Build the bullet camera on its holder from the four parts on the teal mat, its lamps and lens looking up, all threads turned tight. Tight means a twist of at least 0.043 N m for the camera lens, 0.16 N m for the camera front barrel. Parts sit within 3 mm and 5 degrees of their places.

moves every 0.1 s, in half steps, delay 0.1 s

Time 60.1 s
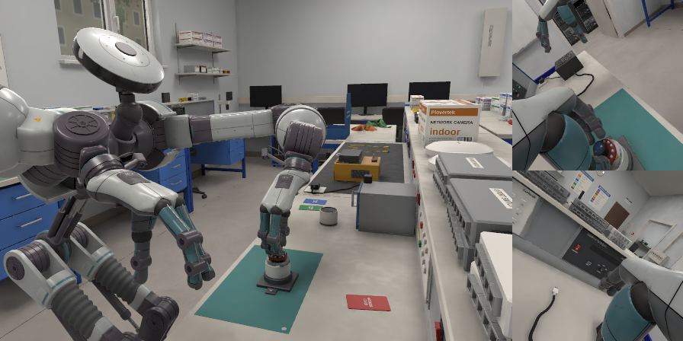C514 R464568374522595476578469445119t521486652i530630654m506630654e320499378 L507591453501600501536498593027t522466653i533418654m509418654e522535587

L499496502496434500500
L498498504497436501500
Re499500502 L497500501498436499500e499494502
L498502499499432497500e508546493
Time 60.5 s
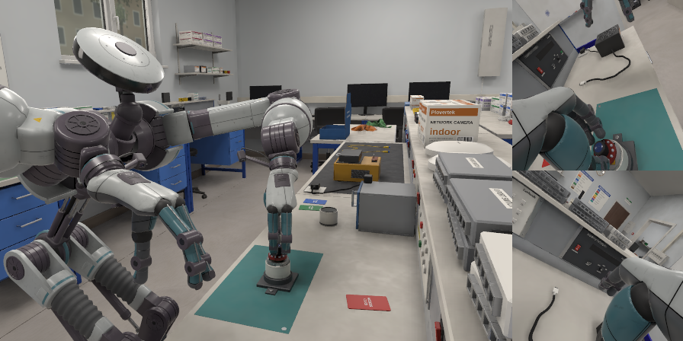C514 R464568374522595476578469445119t521486652i530630654m506630654e320499377 L507590453501600500488500599027t522466653i533418654m509418654e520523592

L500502500498424499500e509550478
L503498499498418499500
L500498500501412498500
L496498498501408498500e502484415
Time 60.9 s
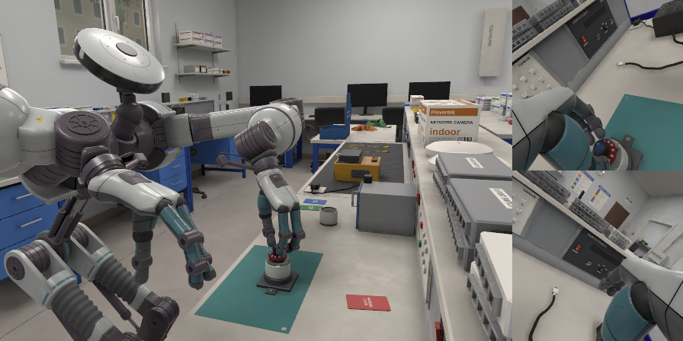C514 R464568374521595476578469445119t521486652i530630654m506630654e320499378 L507590453500600499436501577027t522466653i533418654m509418654e522530588

L497500496502402496500e499480395
L499500497504396497500e494484382
L499500497503392499500e484464376
Re499496497 L498500499503392499500e467414374
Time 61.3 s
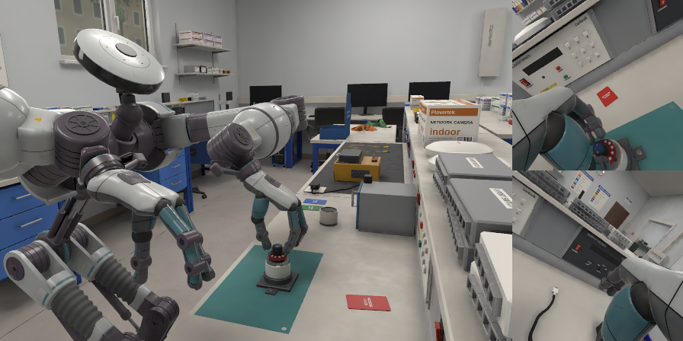C514 R464569374521595476578469445119t521486652i530630654m506630654e320500378 L506591453500600498401500514027t522466653i533418654m509418654e521528569

L498496499505392498500e452384377
L498498499505392498500e444394387
L499494497505392498500e442412400
L501496498504400500500i500501500m500501500e444428414
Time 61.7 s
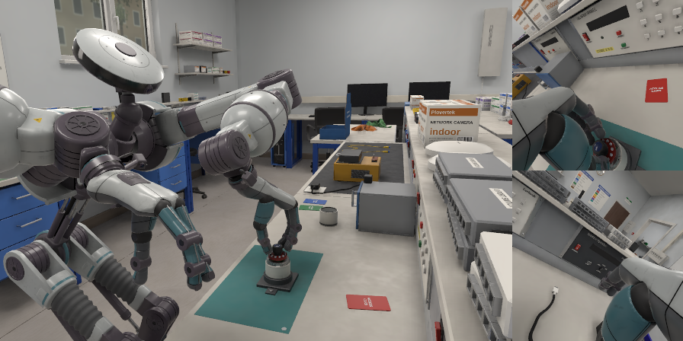C514 R464569374521595476578469445119t521486652i530630654m506630654e321499378 L506591453501600498421499439027t522466653i533418654m509418654e513509546

L501498498503436499500t500496500i500504500m500505500e463456446
L503496499503476499500
Li500504500m500505500
Lt500497500i500504500m500505500
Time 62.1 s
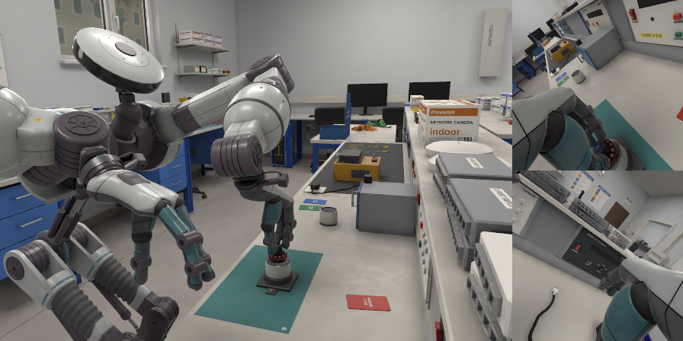C514 R464569374521595476578469445119t521486652i530630654m506630654e321499378 L506590453501600500450500414020t522463653i533422654m509422654e505499534

L500500500500500500500t500497500i500504500m500505500
Lt500502500i500505500m500505500
Lt500501500i500501500m501500500
Lt500496499i500501499m500501499
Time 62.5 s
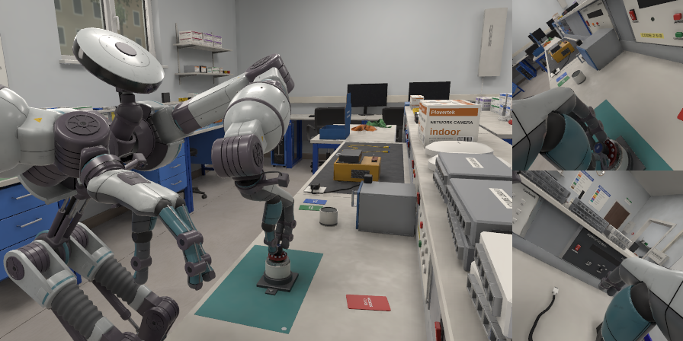C514 R464568374522595476578469445119t521486652i530630654m506630654e320499378 L506590453501600500450501414017t522464653i534426655m509427655e505499534

Lt500491498i500501499m500501499
L500502500500508500500t501489498i499503499m499503499
L500502500500544500500t501491498i499504499m500504498
L500504500500582500500i499505499e506476544
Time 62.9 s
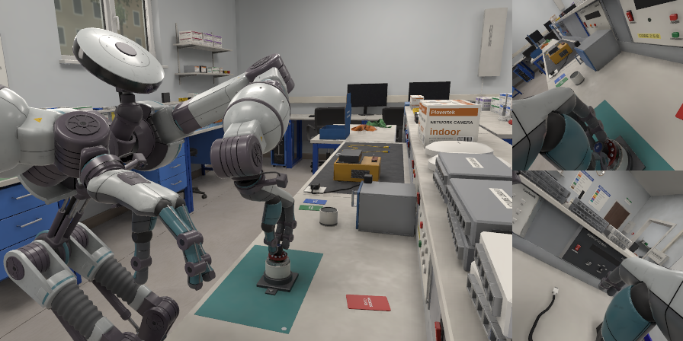C514 R464569374522595476578469445119t521486652i530630654m506630654e320499378 L506590453501600500444501417014t522460653i534425654m509427654e505499534

L499504502500602500500
L501504503500606500500e532508589
L502504501497606501500e549548609
L502504501497606501500e548556620
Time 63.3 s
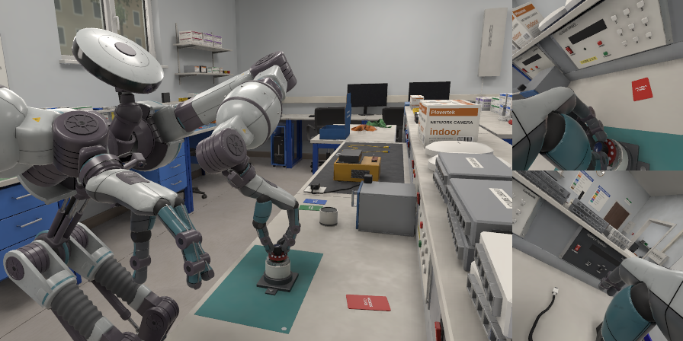C514 R464568374522595476578468446119t521486652i530630654m506630654e320499378 L506590453501600501403501476014t522460653i534425655m509427654e509497547

L502504501497606501500
L500504500497606501500e521526619
L500504500497600501500
L500504500497594501500e510528600
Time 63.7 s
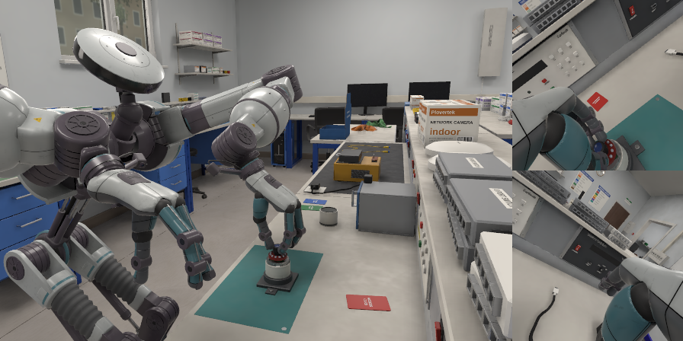C514 R464568374522595476578468446119t521486652i530630654m506630654e320499378 L506591453502600501414501551014t522460653i534426655m509427654e516505570

L502506501496586503500
L503504499496576503500e503520563
L503504499498570504500
L501506498499566502500
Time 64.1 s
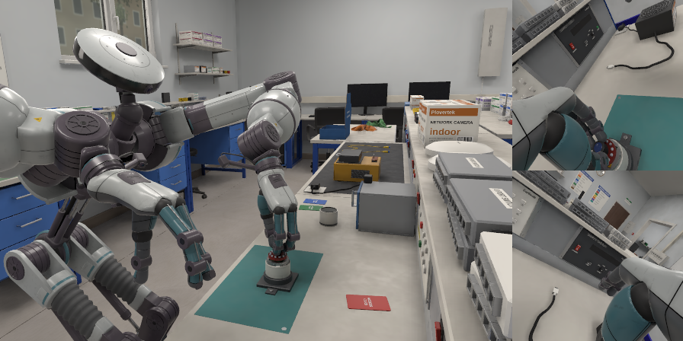C514 R464568374522595476578468446119t521486652i530630654m506630654e320499378 L507591453502600501465500594014t522460653i534426655m509427654e518509588

L501504498498562504500
L501504498498560504500
L501506498499558502500e518588509
L501506498499562502500e522624498
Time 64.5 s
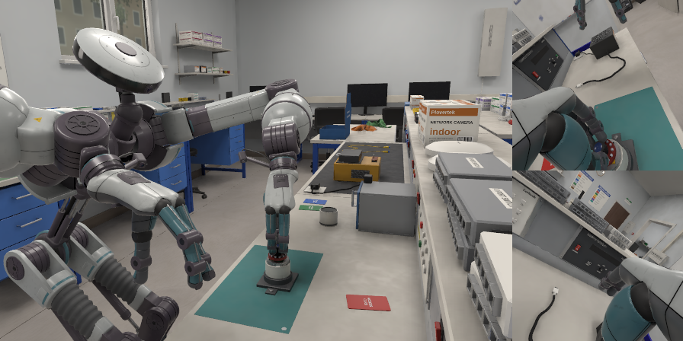C514 R464568374522595476578469445119t521486652i530630654m506630654e320499378 L507591453503600500505500600014t522461653i534426655m509427654e519515591

L501506498501568503500
L501506498501572503500
L500506496502580501500
L499506497504588502500
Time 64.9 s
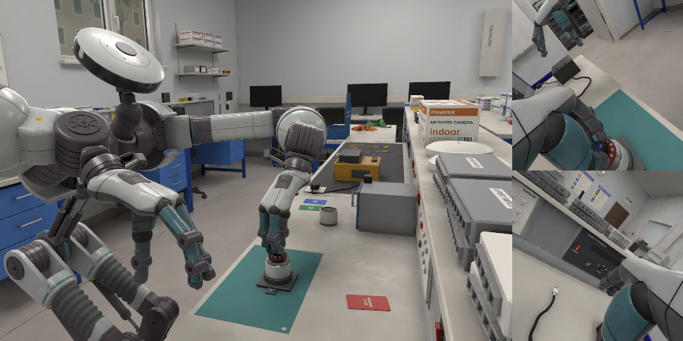C514 R464568374522595476578469445119t521486652i530630654m506630654e320499378 L507591453503600499553499585014t522460653i534426655m509427654e522536588

L499508497504596502500e502540406
L499508497504600502500t500493498m500503499e498522393
L499506497504578502500t500497500i500502500m500501500e495510416
L499506497504540502500t500501500i500499500m500499500
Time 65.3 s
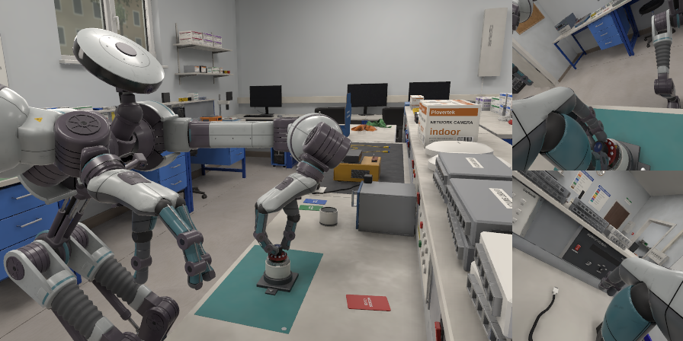C514 R464568374521595476578469445119t521486652i530630654m506630654e321499378 L506591453502600498595499531014t522461653i534426655m509427654e523545570

L498506499504514500500
Lt500501500i500499500m500499500
Li500499500m500498500
L500502500500500500500t500502500i500498500m500497500
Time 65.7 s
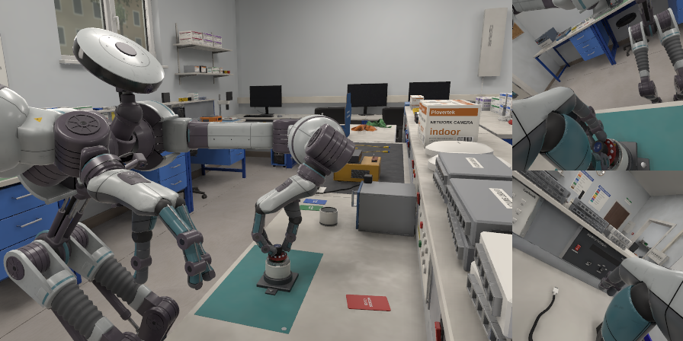C514 R464568374522595476578469445119t521486652i530630654m506630654e320499378 L506591453501600500598499521017t522462653i534424655m509426654e522545564

Lt500504500i500495500m500494500
Lt500504500i500496500m500496500
Lt500502500i500496500m500495501
hold
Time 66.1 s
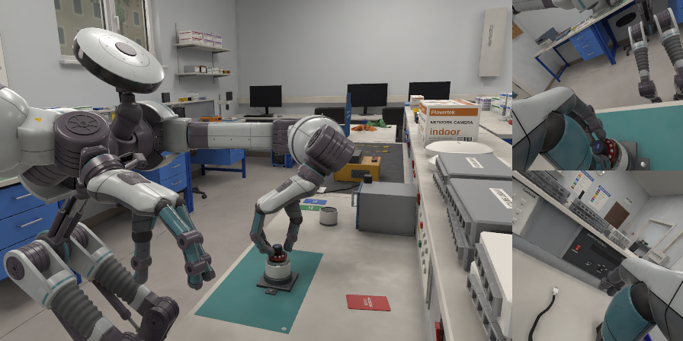C514 R464568374522595476578469445119t521486652i530630654m506630654e320499378 L506591453501600500598499520025t522466653i534420655m509421654e522545564

L500498500500468500500t499499500
L500494500500426500500t499500500e506488580
L503492504500404500500
L503494504497402501500e500464599
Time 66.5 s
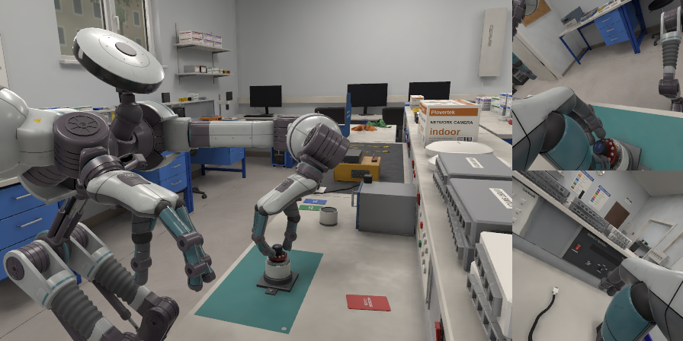C514 R464569374522595476578469445119t521486652i530630654m506630654e320499378 L506591452502600501585498553027t521466653i534418655m509419655e523544571

L501498503496410500500
L500498500496420500500e493450569
L498498499496428500500
L499498502496432500500e489436537
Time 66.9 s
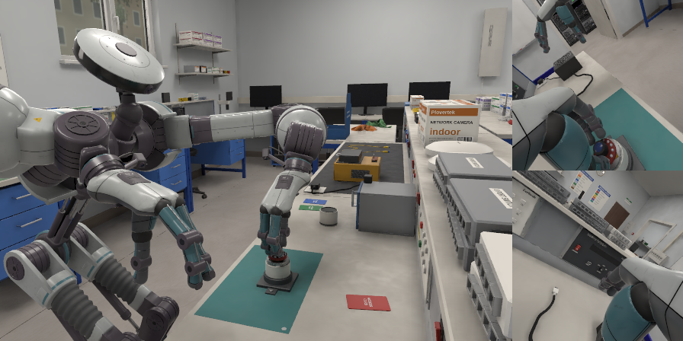C514 R464569374522595476578469445119t521486652i530630654m506630654e320499378 L507591453502600501531498595027t521466653i534418655m509419655e522532589

L499498502496434500500
L499498502497436501500
L498500499498436499500e498494504
L500500500498432499500e507548495
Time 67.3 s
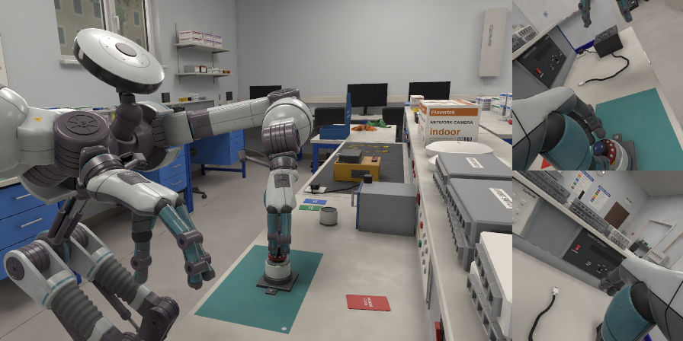C514 R464568374522595476578469445119t521486652i530630654m506630654e320499378 L507590453501600500483500599027t521466653i534418655m509419655e520523592

L502500501498424499500e509552482
L502498501499418497500
L498500499501414498500
L497498496501408498500e503484418
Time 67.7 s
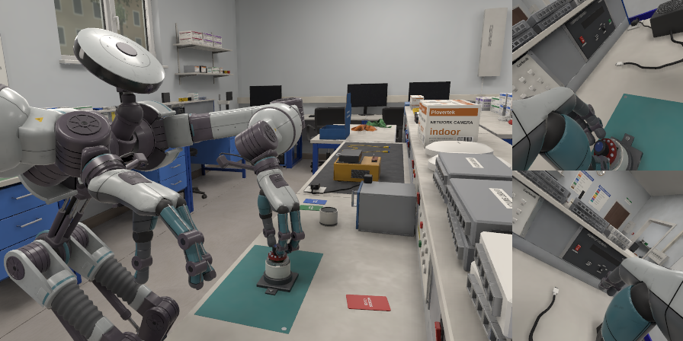C514 R464568374521595476578469445119t521486652i530630654m506630654e321499378 L507591454500600499437501578027t521466653i534418655m509419655e522530588

L499500497501400498500
L498500499504396497500e495486384
L498500499504394497500e486466377
Re500500500 L497500496504392497500e470418373
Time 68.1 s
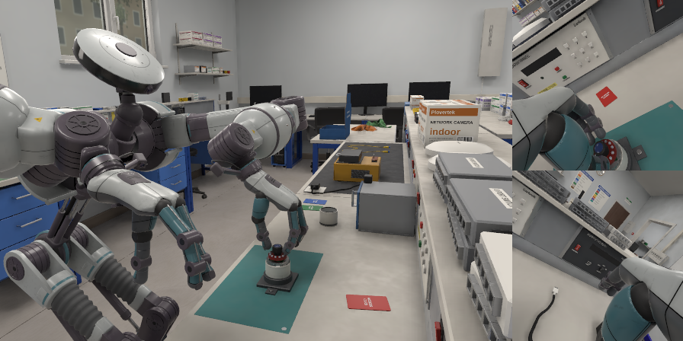C514 R464568374521595476578469445119t521486652i530630654m506630654e320499378 L506591453500600498401500515027t521466653i534418655m509419655e522528570

L497498496504392497500e453384378
L499496497505392498500e444388387
L500496500504392500500e444412400
L500498500504396500500t500499500i500502500m500502500e445430412
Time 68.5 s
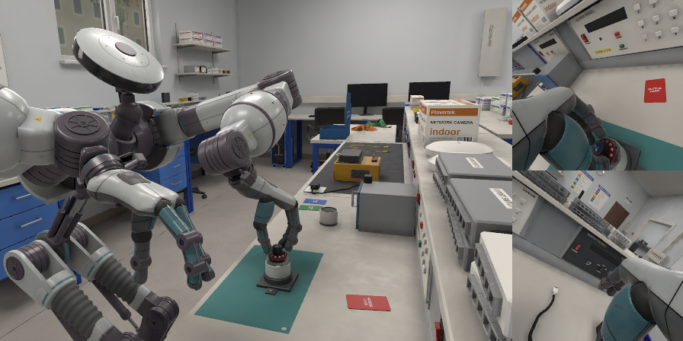C514 R464569374521595476578469445119t521486652i530630654m506630654e321499378 L506591453501600498426499433027t521466653i534418655m509419655e510505541

L501496498503432499500t500495500i500505500m500505500e460452443
L501496498503474499500i500505500m500505500
Li500506500m500505500
Lt500496500i500506500m500505500
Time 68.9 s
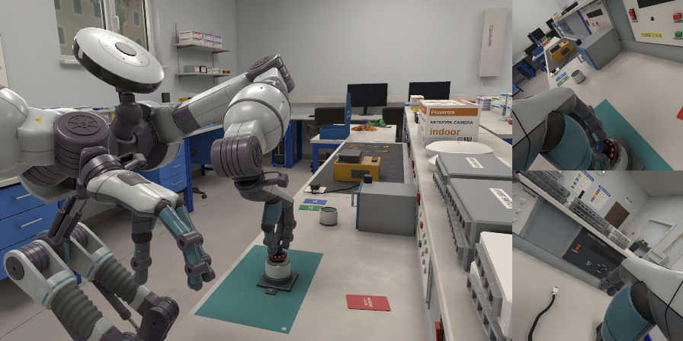C514 R464569374521595476578469445119t521486652i530630654m506630654e321499378 L506590453502600500450500414019t521462653i534423655m509423655e505499534

Lt500496500i500506500m500505500
Lt500501500i500501500m500506500
Lt500498499i499502499m500501499
Lt501493498i499504498m500502498
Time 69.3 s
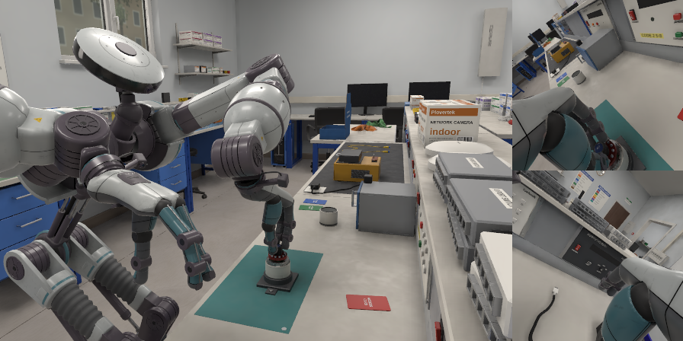C514 R464568374522595476578469445119t521486652i530630654m506630654e320499378 L506590453501600500449501414016t521463654i534426655m509428655e505499534

Lt501494499i499503499m500500499
L501500498500504500500
L500502500500534500500t500495499
L500504500500572500500e506480537
